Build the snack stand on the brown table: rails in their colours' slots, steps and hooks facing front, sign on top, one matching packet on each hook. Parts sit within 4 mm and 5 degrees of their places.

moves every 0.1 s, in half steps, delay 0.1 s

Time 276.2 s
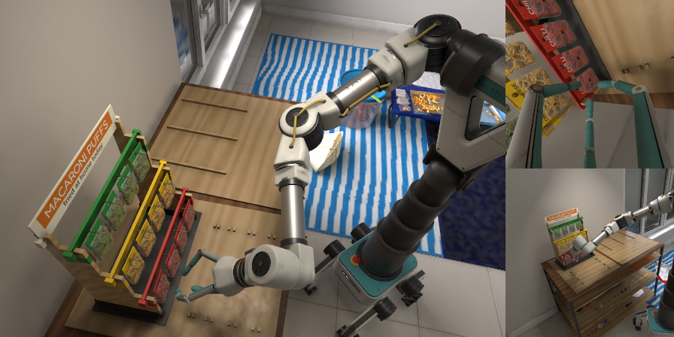C552 R464716327432573513520535408037t500474699i521512699m478513699e536655406

R470504505i502501500
R486502502500500500500
hold
Rm499500500
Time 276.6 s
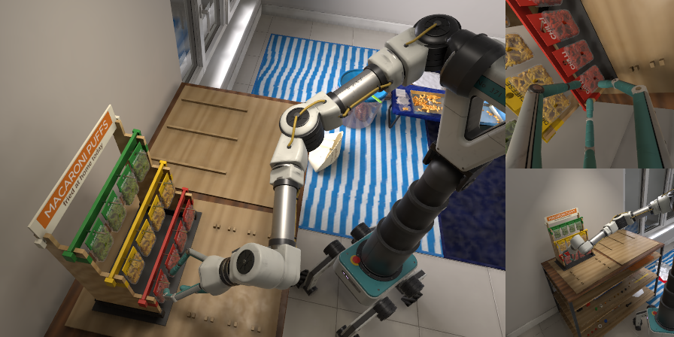C552 R458717328432573513520534408039t500473699i523513699m478513700e536654405

hold
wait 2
R502498499496504501500
R500500500492508502500
R496504499484516503500
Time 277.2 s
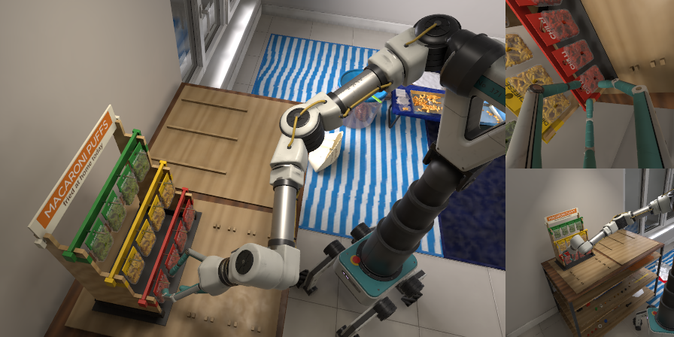C552 R458717328433573513519534408040t500473699i523513699m477513700e537654405

R493508498478524505500
R491510499472530505500e510506486
R491512499470532505500
R489510499470530505500
